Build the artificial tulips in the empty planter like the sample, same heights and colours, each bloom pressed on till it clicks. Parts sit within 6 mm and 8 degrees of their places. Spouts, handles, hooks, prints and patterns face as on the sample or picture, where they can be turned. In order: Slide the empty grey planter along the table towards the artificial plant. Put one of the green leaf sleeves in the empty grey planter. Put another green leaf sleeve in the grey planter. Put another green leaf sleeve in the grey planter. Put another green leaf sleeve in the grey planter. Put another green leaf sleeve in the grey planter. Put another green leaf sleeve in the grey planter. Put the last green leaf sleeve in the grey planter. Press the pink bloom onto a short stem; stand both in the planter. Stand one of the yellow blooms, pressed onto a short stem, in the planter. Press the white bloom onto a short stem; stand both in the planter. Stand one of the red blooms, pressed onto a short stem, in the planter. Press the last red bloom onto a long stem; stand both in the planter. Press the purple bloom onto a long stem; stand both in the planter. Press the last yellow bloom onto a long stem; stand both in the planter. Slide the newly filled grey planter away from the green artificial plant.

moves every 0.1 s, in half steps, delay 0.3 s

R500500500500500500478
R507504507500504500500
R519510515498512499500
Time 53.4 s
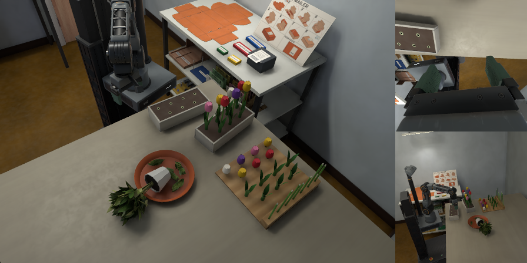C550 R443694455500600499436499423094e431640539

R536520528498522499500
R550528540499530497500
R561534549498536496500
R564536552497540498500
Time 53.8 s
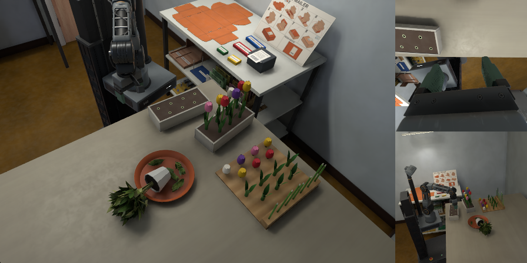C550 R445696457500600499431499427074e431639540

R564536552497540498500
R564536552497540498500
R566536553497540498500
R566536553497540498500
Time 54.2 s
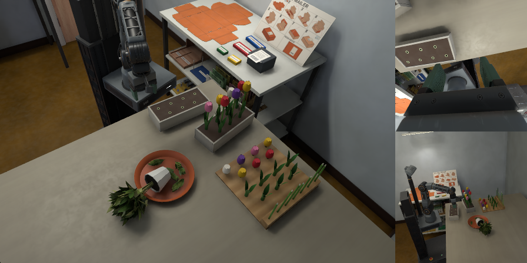C550 R456702466501600497417499445072e431639547

R564538552497540498500
R563538553497540498500
R564538552496540499500
R564536552496540499500
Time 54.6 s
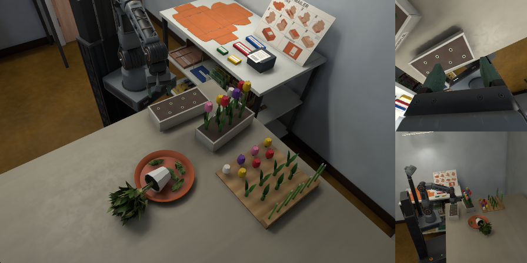C550 R470710476501600494404499471072e429639551

R564536552496540499500
R563536553496540499500
R566538553496540499500
R566538553496540499500
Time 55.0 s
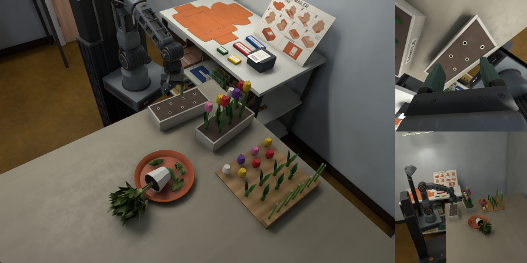C550 R484717487499599490400499500072e430639550

R564538552497540501500
R564536552497540501500
R564536552496540502500
R564538552496540502500
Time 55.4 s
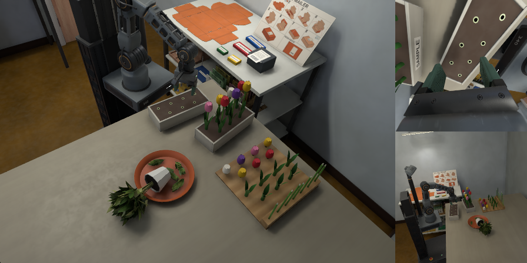C550 R497725498496599487404499528072e435639546

R564538552496540502500
R564538552496540502500
R564536552496540502500
R560534551497538501500
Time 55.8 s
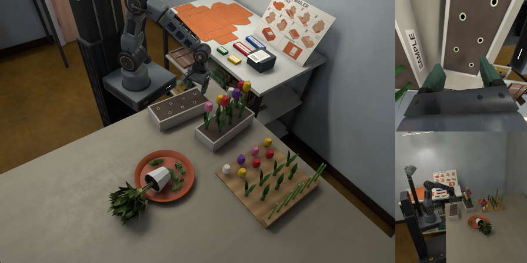C550 R511733509490599486416499555072e448641543

R553530544499532502500
R539522532499524502500
R524514518500516500500
hold
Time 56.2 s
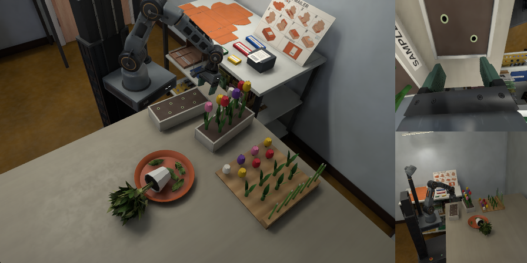C550 R524741520485598487435500576072e462646543

hold
hold
R500500500
R500504500
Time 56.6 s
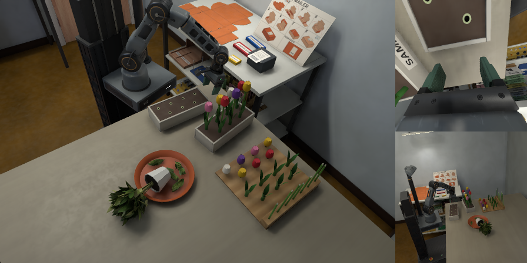C550 R530744525482598489445500584072e468649543

R500516500
R500530500
R500548500
R498558499
R497554498
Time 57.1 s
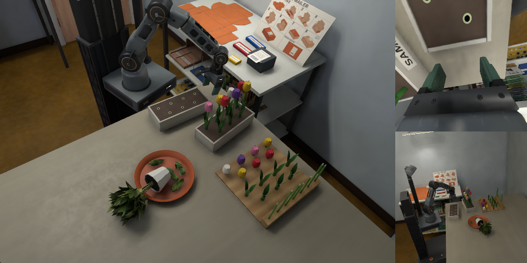C550 R530745525483598489445500584072e469650543

R492544495
R487528491
R483514489
hold
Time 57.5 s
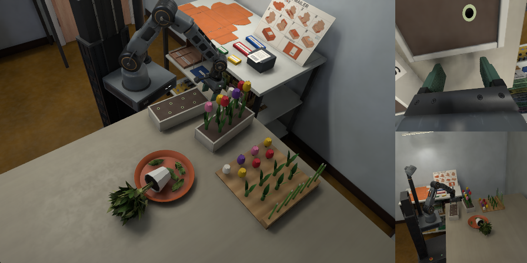C550 R529756525483598489445500584072e474653542

hold
hold
R498498499
R495500497
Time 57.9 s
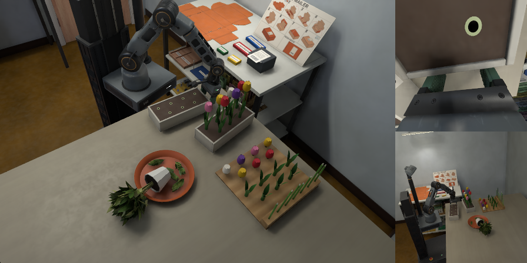C550 R527760523483598489445500584072e475654541

R492500495
R490500493
R491498492
R490500493
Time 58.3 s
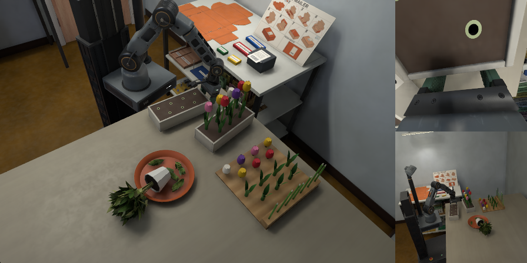C550 R526760523483598489445500584072e474653541

R490500493
hold
hold
hold
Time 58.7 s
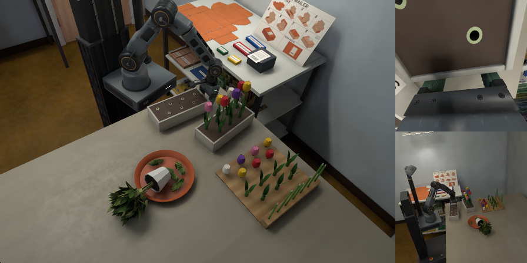C550 R524760522483598489445500583072e473653540

R488500492
R475500484
R460500474
R450500467499500502500
R440502461
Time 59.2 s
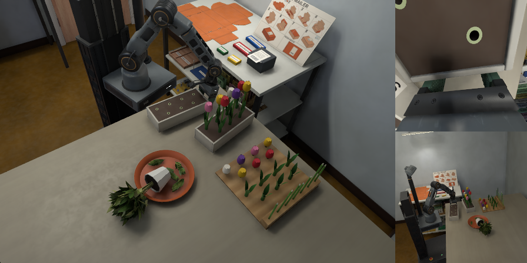C550 R523760521483598489445500583072e473652540

R433500456
R428500453
R426502452
R426500452
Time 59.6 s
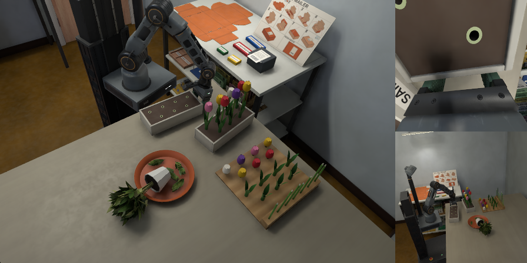C550 R514760515483598489445500583072e467649538

R428500453
R428500453
R429500451
R431498452
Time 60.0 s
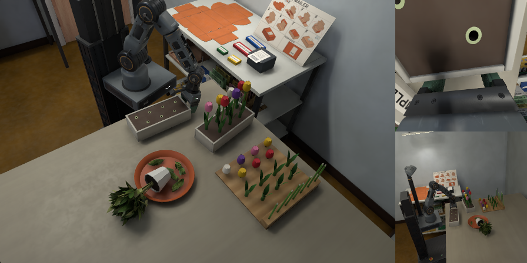C550 R501760506483598489445500583072e459646535

R428500453
R428500453
R429500451
R429500451
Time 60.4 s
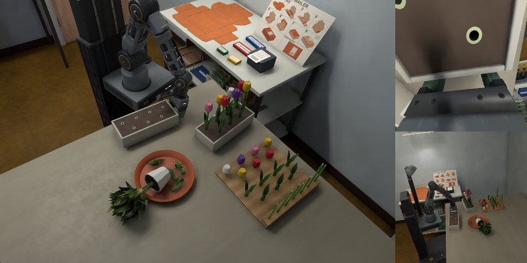C550 R485760495483598489445500583072e452644533

R429500451
R430498454
R430500454
R431500452
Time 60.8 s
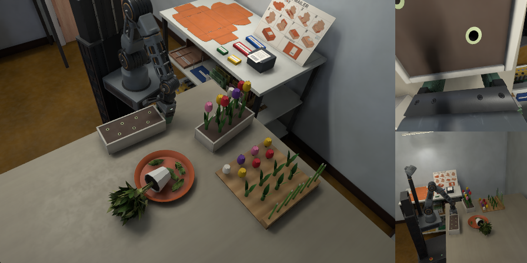C550 R472760487483598489445500583072e446643530

R429500451
R431498452498500499500
R431498452
R431498452
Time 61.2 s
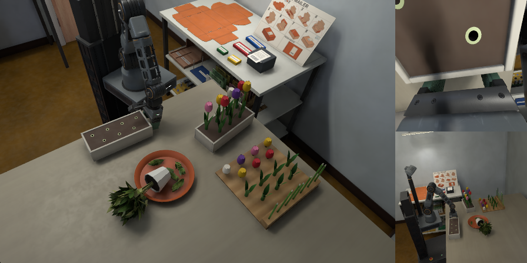C550 R455760476483598489445500583072e441643527

R436500456
R444500461
R451500468
R463500476
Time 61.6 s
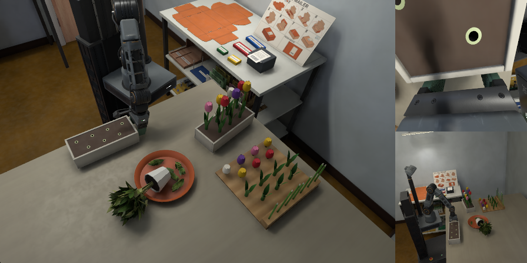C550 R442760467484598489445500583072e437644522

R478498483
R498496499
R515490510
R518472512
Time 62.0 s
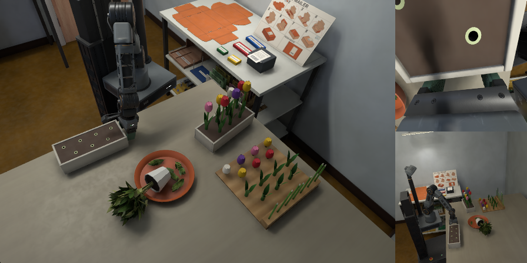C550 R430760459483598488445500583072e433645518

R510452507
R503448502
R502460501
R500478500
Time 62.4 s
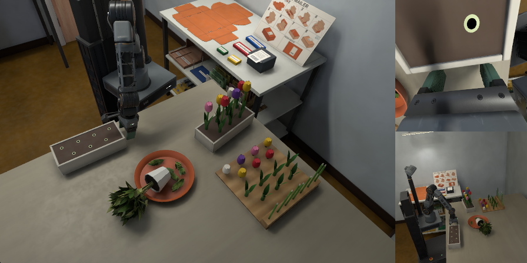C550 R431757460483598488445500583072e433644521

R500492500
hold
hold
R500498500
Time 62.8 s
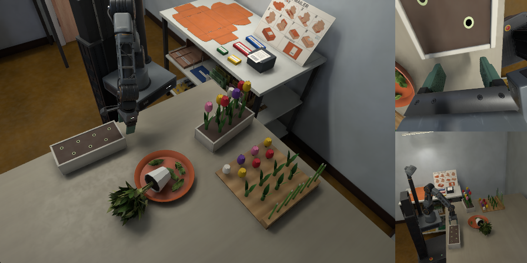C550 R432749461483598488445500583072e433642528

R500488500e501488498
R500474500e501474498
R500460500e500462500
R500450500e499456504
R500448500e499454504
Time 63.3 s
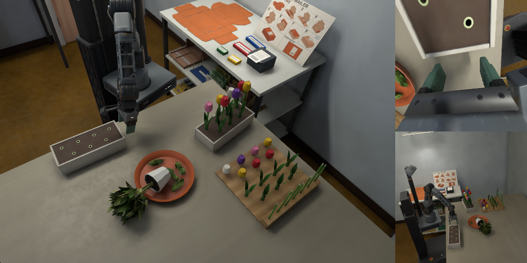C550 R432748461483598488445500583072e433641528

R500450500e501456503
R500454500e500456500
R500458500e501456498
R500456500e501456498
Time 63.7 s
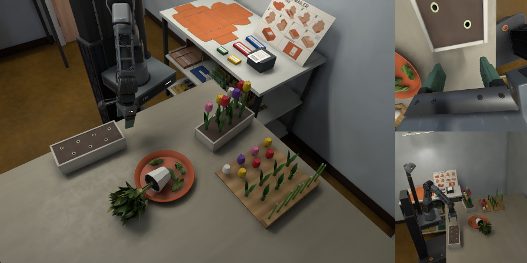C550 R432738461483598488445500583072e433632529

R500456500e501456498
R500454500e500456500
R500456500e501458498
R498456499e500458500
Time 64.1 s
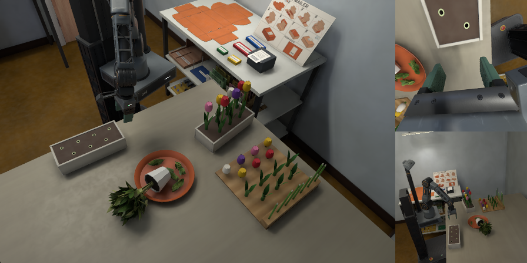C550 R432728461483598488445500583072e433623529

R500460500e499458497
R500462500e502458494
R500472500e502460489
R500484500e501476491
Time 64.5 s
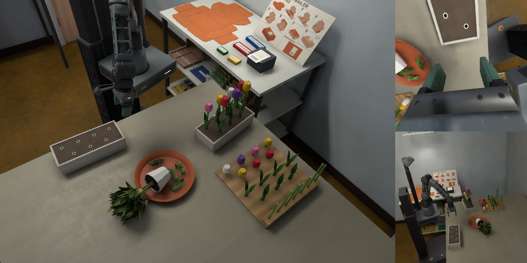C550 R432719461483598488445500583072e433614529

hold
hold
hold
hold
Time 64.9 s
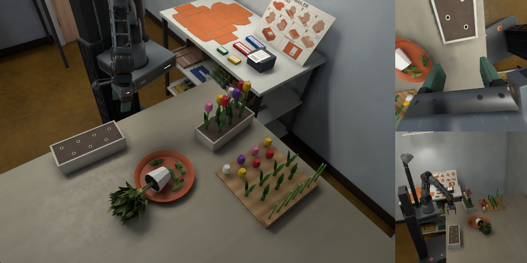C550 R432713460483598488445500583072e433606527

hold
B504500495
B516500482
B532499463
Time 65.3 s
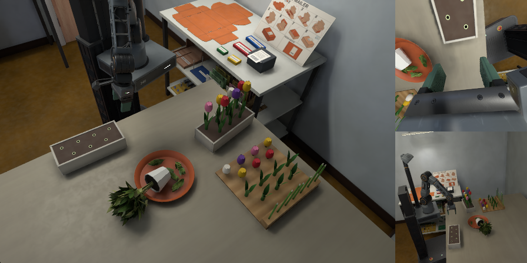C550 R432713460483598488445500583072e433606528

R502500497 B545498446
R499500497 B553497436
B554497437
B549497444
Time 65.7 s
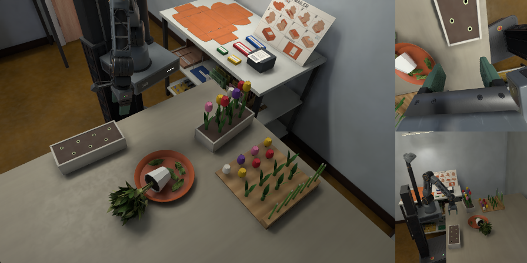C550 R432713454482598489451501587072e436606523

B537498458
B521499477
B511500495
R501498503 B515500503
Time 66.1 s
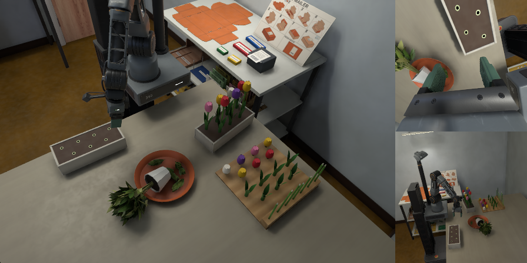C550 R428713438480598493467500594072e444606505

R503500499 B529500505
B543500506
B554500508
B559500508
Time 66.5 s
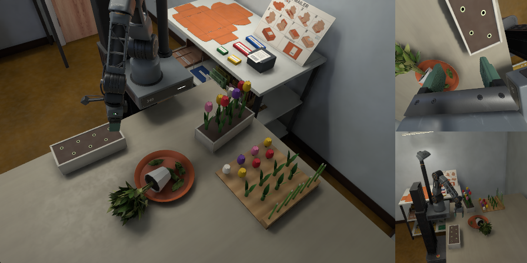C550 R429712433480598493469501595072e448606499

B558500508
B552500507
B541500506
B528500504
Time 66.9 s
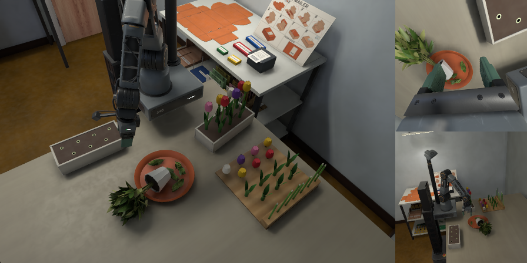C550 R442713417480598493467500595072e460606482

hold
hold
hold
hold
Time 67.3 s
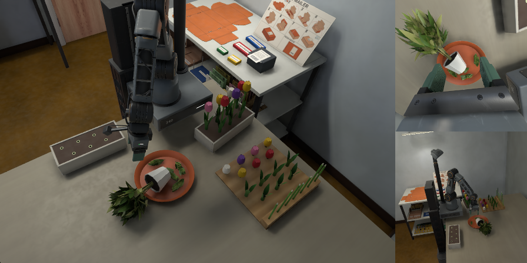C550 R455713402480598493466500594072e471606467

hold
hold
hold
hold
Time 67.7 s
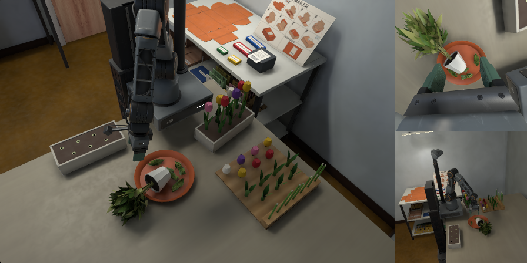C550 R455713402480598493466500594072e472606467

E498500
E484504
E458510
E425518
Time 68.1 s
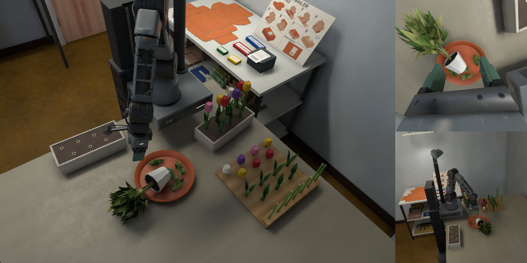C550 R455713402480598493466500594072e472606467

E392526
E367532
E351536
E348537
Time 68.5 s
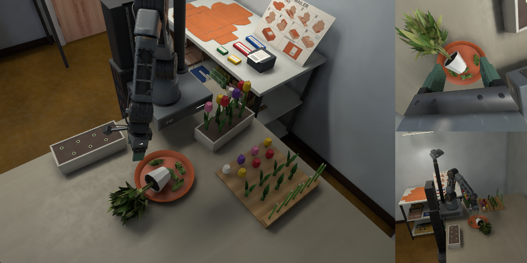C550 R455713402480598493466500594072e472606467

E357535
E377530
E408522
E444513
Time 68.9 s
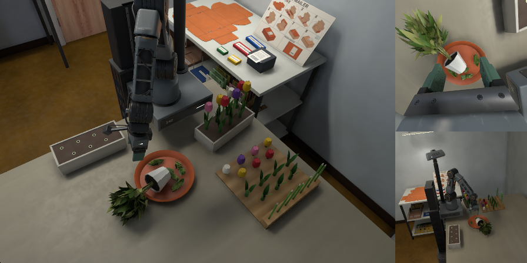C550 R455713402480598493466500594072e472606467

hold
hold
hold
hold
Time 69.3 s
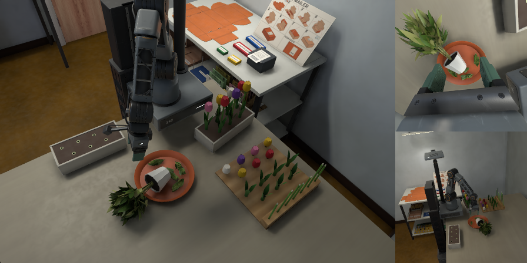C550 R455713402480598493466500594072e472606467

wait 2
R518504497500502500486
R539508494
R567514489499504502500
R585518486499504502500
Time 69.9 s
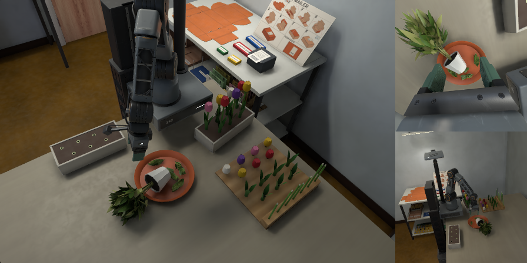C550 R455713402480598493466500594072e472606467

R598520484500506500500
R604522484500506500500
R605522485502506501500
R605522485500506500500
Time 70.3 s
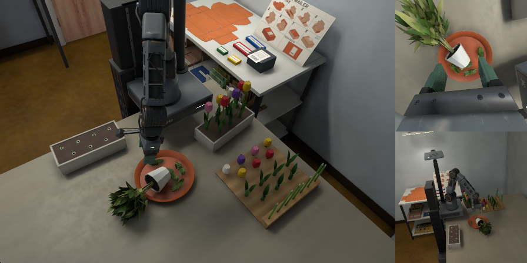C550 R467715400479598492468501595062e475607464

R605522482500506500500
R605522482499506502500
R607522483499506502500
R607522483500506500500
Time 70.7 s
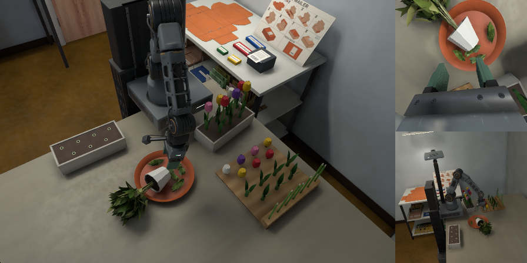C550 R489720396478597494473500596058e484611456

R604522484500506500500
R604522484500506500500
R604522484500506500500
R605522482500506500500
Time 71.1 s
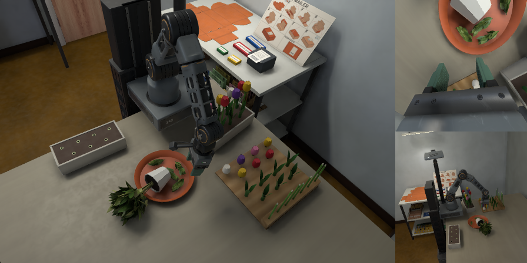C550 R508724393477597494476500597058e495617449

R605522482500506500500
R604522484500506500500
R601522484499506502500
R592520485499506502500
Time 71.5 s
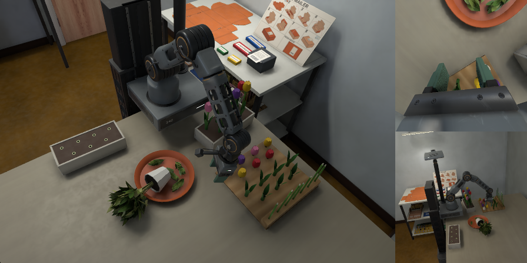C550 R533729389475597496481500598058e507626444

R573514489
R552510492500502500500
R525506495
hold
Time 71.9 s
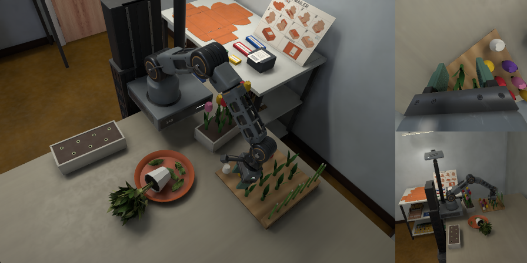C550 R554733386474596496486500599058e519640440

hold
R500498500
hold
hold
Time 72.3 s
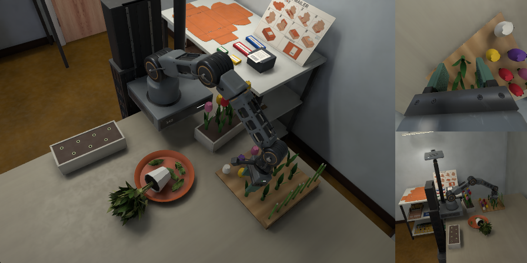C550 R561735385474596497487500599058e523646439

hold
R494516498
R490532497500502500500
R490540497
R496534499
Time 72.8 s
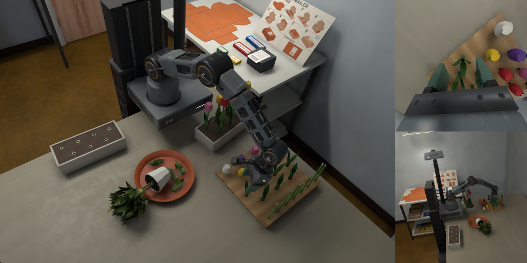C550 R561735385474597497487500599058e523645439

R499520502
hold
hold
R500498500498500499486
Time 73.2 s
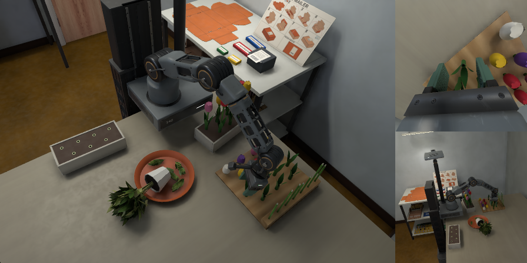C550 R560742384474596497488500599058e523649438

hold
hold
hold
hold
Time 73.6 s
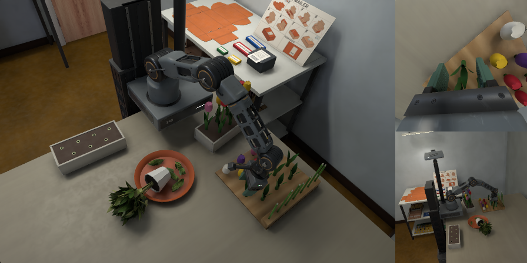C550 R560743384474597497488500599058e524649438

hold
hold
hold
hold
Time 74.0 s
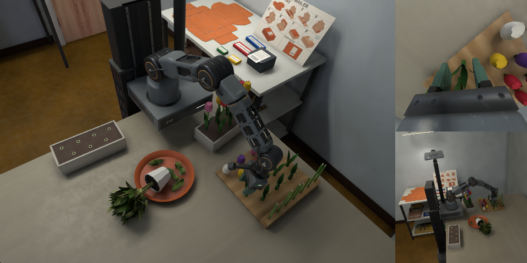C550 R560742384474597496488501599045e523649438

R500482500
R497466500
R485462508
R467472517
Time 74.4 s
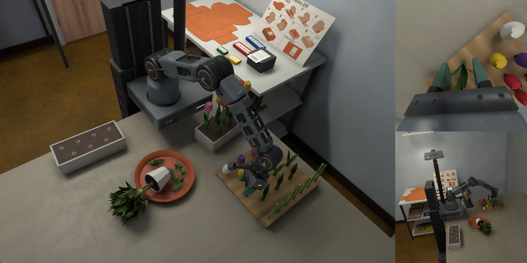C550 R560742384474597496488501599045e523649438

R440476530
R417478542
R401480547
R397484546
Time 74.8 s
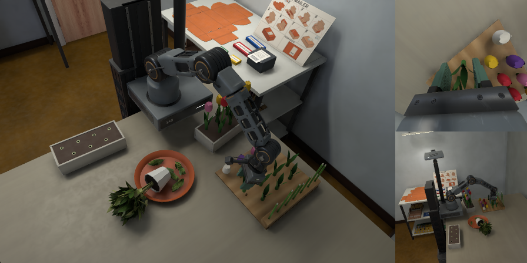C550 R555736387474597496488501599045e521642440

R394486543
R393486542
R391486541
R391488541
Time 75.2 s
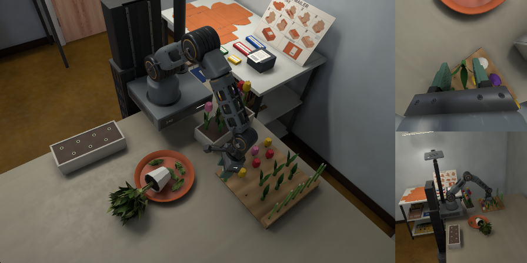C550 R535732396475597496488501599045e510627445

R391490538
R392490537
R392490534
R389488531
